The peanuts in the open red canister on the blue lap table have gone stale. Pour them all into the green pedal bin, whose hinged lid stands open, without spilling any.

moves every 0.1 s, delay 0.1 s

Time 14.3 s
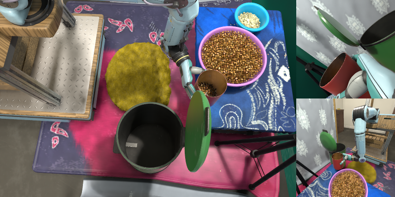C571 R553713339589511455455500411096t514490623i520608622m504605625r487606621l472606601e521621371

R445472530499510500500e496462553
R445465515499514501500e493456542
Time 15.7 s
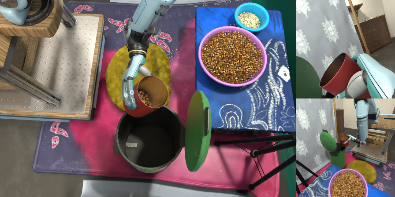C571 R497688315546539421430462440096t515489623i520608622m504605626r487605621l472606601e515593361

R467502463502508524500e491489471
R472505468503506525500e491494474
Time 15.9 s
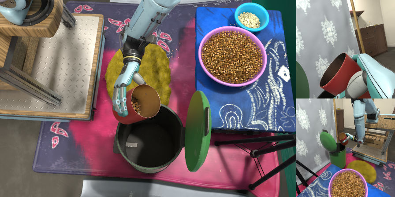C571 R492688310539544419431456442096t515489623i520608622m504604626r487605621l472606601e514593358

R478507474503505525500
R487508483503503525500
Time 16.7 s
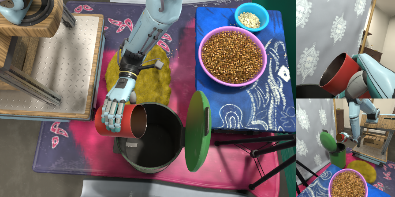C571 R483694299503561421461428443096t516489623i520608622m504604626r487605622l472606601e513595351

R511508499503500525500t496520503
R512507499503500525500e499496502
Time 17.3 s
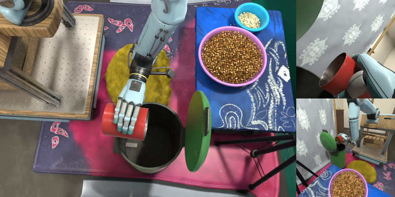C571 R488697298477562425493422438096t516489623i520607622m504604626r487605622l472606601e514597352

R516499498504500525500t495520502i501486503
R516498498504500525500
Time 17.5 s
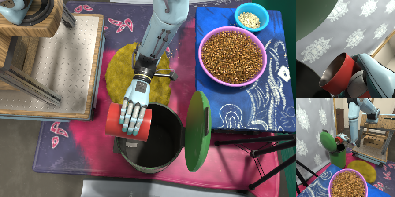C571 R490697298466558426507423436096t516489623i520607622m504604626r487605622l472606601e514596353

R517498498504499525500t500529504i500487504m500485500r500496501
R517498498503499525500t500532505i500484506
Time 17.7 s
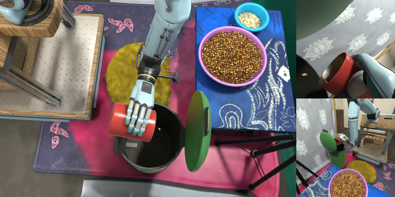C571 R493696298458555427517426435096t516490623i521607622m504604626r488605622l472606601e514596353

R517499498503499525500
R517500498503500525500
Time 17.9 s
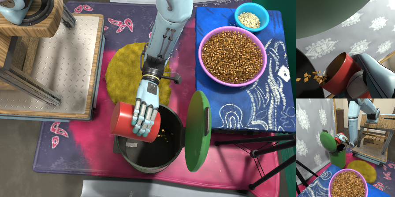C571 R494696298453551428525430434096t517488623i521609622m504604626r487605622l472606601e514596354

R517501498504500524500
R515502498503500522500
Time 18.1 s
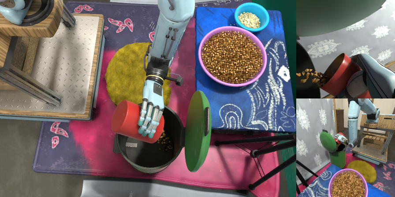C571 R497695297446545429535435433096t517484622i522611622m503603626r487604622l472606601e515597354

R513503498503500519500
R510504499502500515500
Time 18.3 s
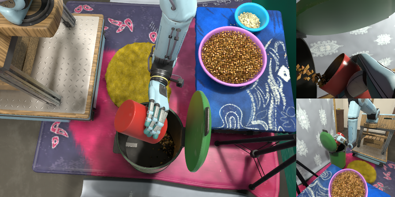C571 R500695297440538430545443431096t517484622i522611622m503603626r487604622l472606601e515598355

R507503499502500510500
hold
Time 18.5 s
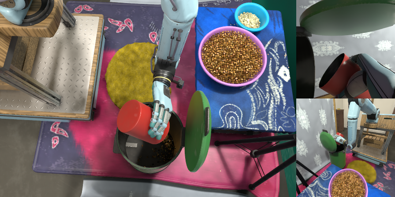C571 R501695297437534430548447431096t517484622i522611622m503603626r487604622l472606601e515598355

hold
hold
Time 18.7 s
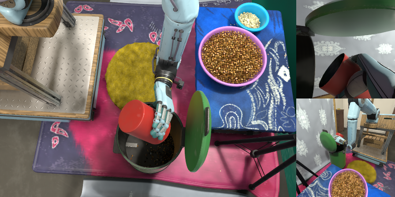C571 R501695297436532430550449430096t517484622i522611622m503603626r487604622l472606601e516599355

hold
hold
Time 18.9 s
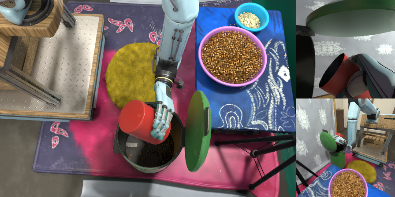C571 R501695296436532430551450430096t517484622i522611622m503603626r487604622l472606601e516599355

R500501500499500498500
R498501500499500495500
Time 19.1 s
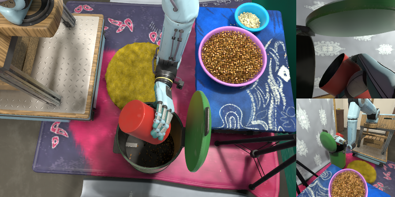C571 R501695296436532430551449430096t517484622i522611622m503603626r487604622l472606601e516599355

R495501501498500490500
R491500502498500485500
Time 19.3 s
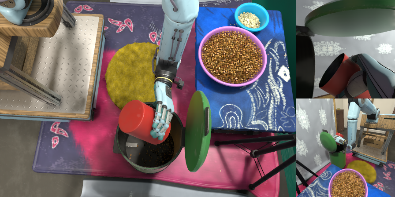C571 R501695296436533430550448430096t517484622i522611622m503603626r487604622l472606601e516599355

R488502502497500480500
R485503502497500477500e495488495
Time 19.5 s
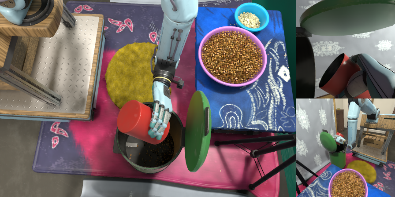C571 R500695297440538430544442431096t517484622i522611622m503603626r487604622l472606601e515598355

R484504503496500476500e496490495
R484503503496500476500e495489493
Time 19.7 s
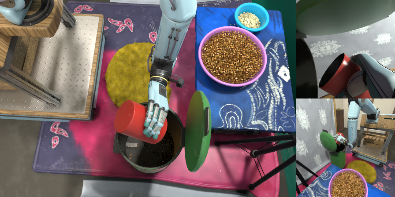C571 R498696297444543429538437432096t517484622i522611622m503603626r487604622l472606601e515597355

R485499503496500476500e495486497
R485495502497500476500e493482496
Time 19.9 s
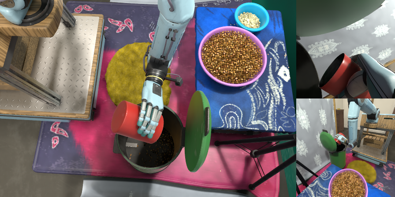C571 R495697297451549428529431433096t517484622i522611622m503603626r487604622l472606601e515597354

R485489502497500475500
R485487502497501475500
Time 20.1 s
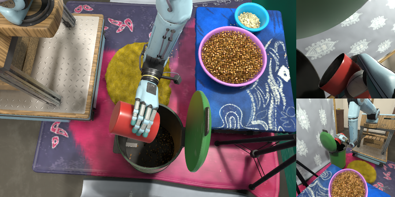C571 R493696298460555427517426435096t517484622i522611622m503603626r487604622l472606601e514595353

R485485503496501476500
R486485503496501476500
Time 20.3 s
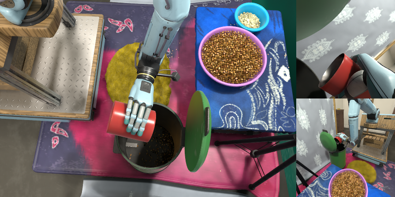C571 R490694298468559426505423436096t517484622i522611622m503603626r487604622l472606601e513592353

R488486504496500476500
R491488506496499476500
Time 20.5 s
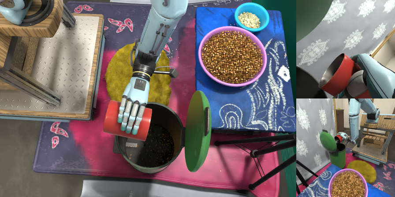C571 R489692298474561425497422438096t517484622i522611622m503603626r487604622l472606601e513591353

R499492515497498476500
R508495526497497476500
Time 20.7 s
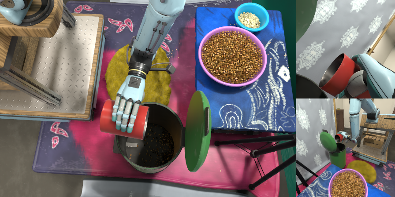C571 R487689299483562424486422439096t517484622i522611622m503603626r487604622l472606601e512589353

R519499539497496476500e501490524
R526502549497495476500
